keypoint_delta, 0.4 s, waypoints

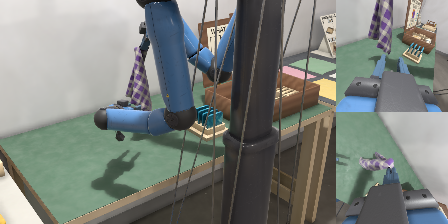R -101 468 1648, -34 82 47, -9 -52 85, 2. L -141 671 1477, 37 23 90, 92 0 -38, 35. Base. Camera 1678, 0 42 91, 100 1 0

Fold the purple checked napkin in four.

R500500500500502496499498504 L495528521514497492501496502 B500500500
